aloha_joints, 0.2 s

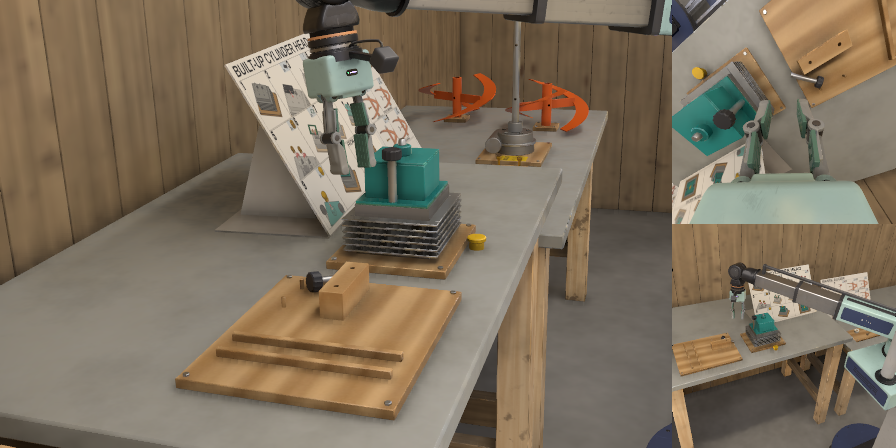R joints -44 97 176 176 10 -100 74, 593 579 156, -16 8 -98, 47 88 -1, 33. Torso joints 604. Base. Camera 208 1633 446, 34 -88 -32, -94 -35 -4
[-0.769, 1.692, 0.176, 0.176, 0.168, -1.749, 1.289, 0.35, 0.604, 0.000, 0.000, 0.000]

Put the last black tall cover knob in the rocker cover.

[-0.782, 1.659, 0.200, 0.200, 0.179, -1.824, 0.835, 0.35, 0.604, 0.000, 0.000, 0.000]
